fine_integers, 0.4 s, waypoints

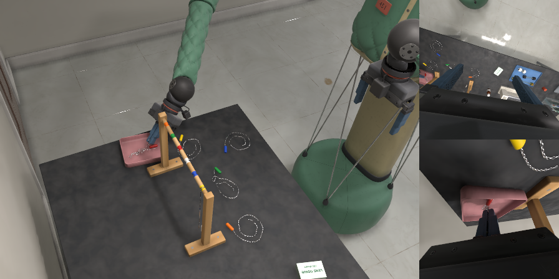R 1017 -145 40, 68 19 -71, -27 96 0, 1. L 638 376 449, 0 0 -100, 0 100 0, 110. Camera 1383 794 1145, -37 -57 -74, -86 50 4
101746,-14549,4050,-3210,23394,1284,103,63803,37551,44893,9,-31397,12,11000

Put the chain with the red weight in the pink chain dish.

101717,-14579,4076,-3217,23400,1282,1603,63804,37556,44893,9,-31405,-2,11000
